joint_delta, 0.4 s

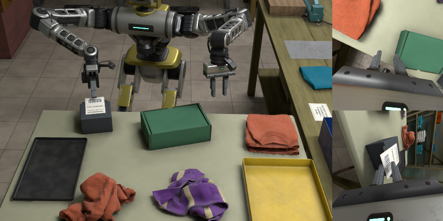R joints 110 43 -119 122 -155 49 3, 534 -87 883, 83 32 -46, 42 17 89, 20. L joints 132 53 -125 74 -73 89 41, 514 409 959, 15 7 -99, 44 -90 0, 34. Torso joints 250. Base. Camera 2009 523 1916, -80 -17 -57, -21 98 0

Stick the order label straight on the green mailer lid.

R500500500499500499500480 L499499500499500500500500 B500500500
